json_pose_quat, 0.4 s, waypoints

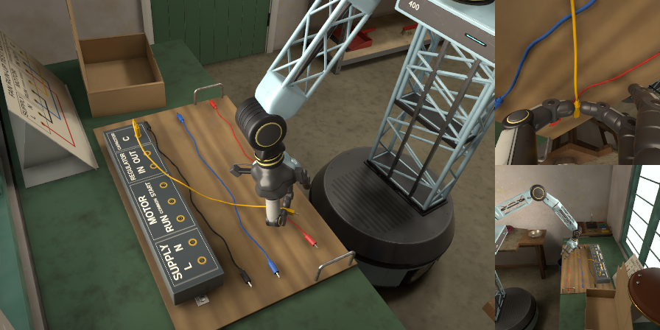R 739 183 35, -25 16 -95, -76 -64 9, 6, tips 0 -16 157, 30 96 176, 0 13 160, -30 92 177. Camera 1213 660 847, -42 -57 -71, -84 53 7
{"arm": {"position": [0.739, 0.183, 0.035], "rotation": [0.020, -0.893, 0.425, 0.150], "gripper": 0.006, "thumb": [0.000, -0.016, 0.157], "index": [0.030, 0.096, 0.176], "middle": [0.000, 0.013, 0.160], "ring": [-0.030, 0.092, 0.177]}}

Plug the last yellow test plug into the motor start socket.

{"arm": {"position": [0.750, 0.173, 0.052], "rotation": [0.056, -0.898, 0.427, 0.087], "gripper": 0.000, "thumb": [0.000, -0.009, 0.154], "index": [0.030, 0.094, 0.176], "middle": [0.000, 0.001, 0.154], "ring": [-0.030, 0.094, 0.176]}}
